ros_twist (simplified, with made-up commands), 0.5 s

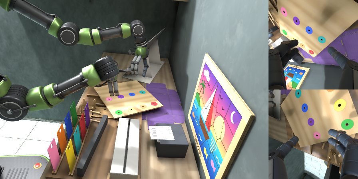R 629 -8 140, 20 45 -87, -2 -89 -46, 72, tips 0 -45 145, 12 44 146, -12 44 146. L 771 135 136, -10 -49 -86, 68 59 -42, 71, tips 0 45 146, 12 -44 147, -12 -44 147. Base. Camera 565 -845 614, 16 85 -50, 99 -13 9

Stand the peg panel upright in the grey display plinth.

right_twist: {linear: {x: 0.169, y: -0.078, z: -0.057}, angular: {x: -0.07, y: -0.24, z: 0.02}}
right_gripper: {position: 0.072}
right_thumb: {thumb_x: 0.000, thumb_y: 0.000, thumb_z: 0.000}
right_index: {index_x: 0.000, index_y: 0.000, index_z: 0.000}
right_middle: {middle_x: 0.000, middle_y: 0.000, middle_z: 0.000}
left_twist: {linear: {x: -0.121, y: 0.049, z: -0.037}, angular: {x: -0.10, y: -0.05, z: 0.94}}
left_gripper: {position: 0.071}
left_thumb: {thumb_x: 0.000, thumb_y: 0.000, thumb_z: 0.000}
left_index: {index_x: 0.000, index_y: 0.000, index_z: 0.000}
left_middle: {middle_x: 0.000, middle_y: 0.000, middle_z: 0.000}
cmd_vel: {linear: {x: 0.000, y: 0.000}, angular: {z: 0.000}}
